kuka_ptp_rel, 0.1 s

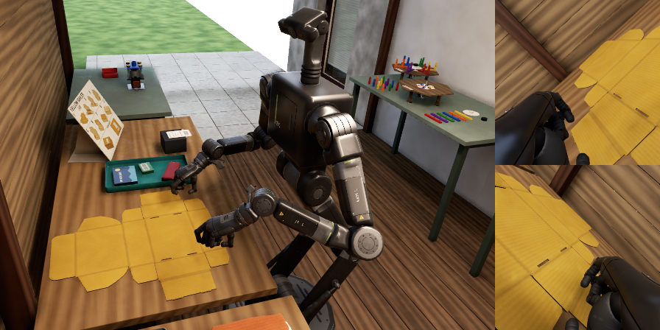R joints -13 27 -12 119 15 -47 10, 386 -206 828, 25 7 -97, 93 25 26, 30, tips 16 16 107, 16 77 108, 6 44 75, -10 40 66, -21 39 59. L joints -6 39 -10 131 22 -63 22, 389 230 920, 22 -6 -97, -95 22 -23, 30, tips 16 -16 107, 16 -78 108, 6 -43 74, -10 -40 66, -21 -39 59. Torso joints 373. Base. Camera 656 1136 1728, -33 -81 -48, -94 35 5

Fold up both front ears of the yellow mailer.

R: GRIP(29.8)
L: PTP_REL {A1 -1.60, A2 -1.57, A3 -1.27, A4 -2.35, A5 -2.36, A6 4.09, A7 -0.58}
L: GRIP(29.6)
